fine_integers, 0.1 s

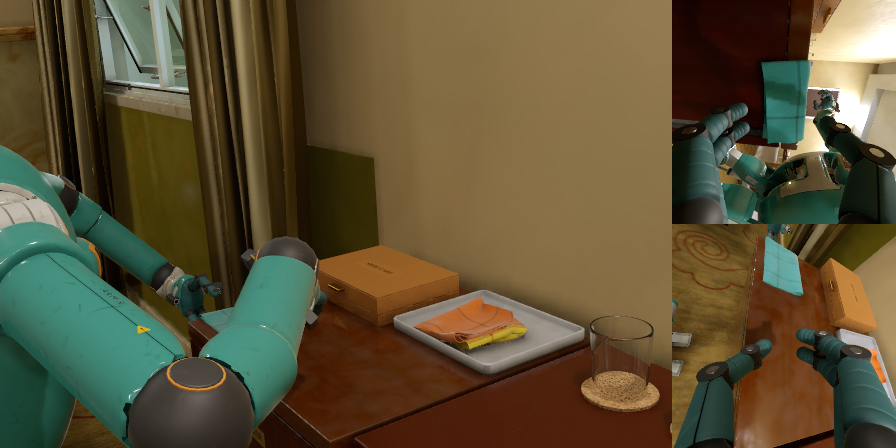R 400 -158 113, 34 72 -61, 87 2 50, 27, tips 0 -22 146, 12 21 147, -12 22 146. L 452 287 -23, 10 -99 -9, 1 -9 100, 79, tips 0 49 146, 12 -48 147, -12 -48 147. Base. Camera -33 -1063 520, 48 84 -26, 86 -51 -7
40028,-15827,11258,-16332,-20893,-12780,2659,0,-2214,14552,1151,2149,14653,-1152,2159,14641,45231,28717,-2334,16612,812,745,7949,0,4898,14566,1151,-4767,14693,-1151,-4754,14654,0,0,0

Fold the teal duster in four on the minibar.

40044,-15834,11272,-16442,-20847,-12805,2666,0,-2210,14558,1151,2197,14692,-1151,2128,14634,45293,28112,-2434,16614,808,743,8001,0,4925,14564,1152,-4805,14692,-1152,-4791,14653,-6,-7,0
